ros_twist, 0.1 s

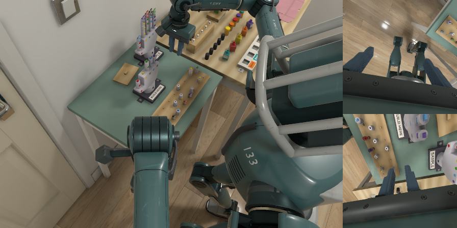R 385 -380 186, 1 0 -100, 95 -30 1, 23. L 316 156 310, 0 0 -100, 0 -100 0, 110. Base. Camera 259 336 877, 9 -53 -84, -97 -25 5

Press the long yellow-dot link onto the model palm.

right_twist: {linear: {x: -0.126, y: -0.122, z: -0.141}, angular: {x: 0.00, y: 0.00, z: 0.00}}
right_gripper: {position: 0.023}
left_twist: {linear: {x: 0.000, y: 0.000, z: 0.000}, angular: {x: 0.00, y: 0.00, z: 0.00}}
left_gripper: {position: 0.110}
cmd_vel: {linear: {x: 0.000, y: 0.000}, angular: {z: 0.00}}
